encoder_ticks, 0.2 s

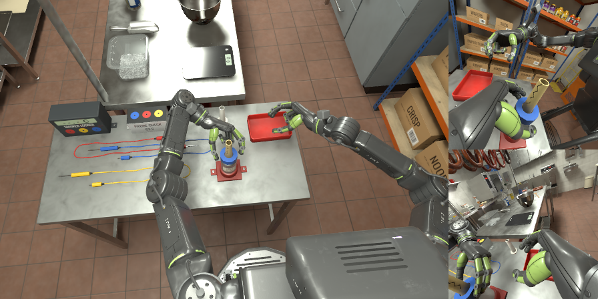R joints 53 42 -55 106 -122 41 -105, 544 -35 185, 1 83 -56, 100 -1 1, 45, tips 15 17 124, 24 77 126, 6 77 125, -10 40 66, -22 39 59. L joints 66 19 -51 41 113 -112 -34, 467 125 139, -81 -13 -57, -17 99 1, 68, tips 15 -6 124, 24 -88 126, 6 -89 126, -10 -40 66, -22 -39 59. Torso joints 453. Base. Camera 66 168 995, 44 -3 -90, -10 -99 -1
2647,2523,1422,3249,659,2509,858,45,15,17,124,24,77,126,6,77,125,-10,40,66,-22,39,59,2799,2264,1472,2510,3330,772,1666,68,15,-6,124,24,-88,126,6,-89,126,-10,-40,66,-22,-39,59,453,0,0,2048

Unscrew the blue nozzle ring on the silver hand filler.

2647,2523,1422,3249,659,2509,858,45,15,17,124,24,77,126,6,77,125,-10,40,66,-21,40,59,2798,2264,1472,2511,3330,773,1667,47,15,-18,124,24,-77,126,6,-77,126,-10,-40,66,-21,-39,59,453,0,0,2048
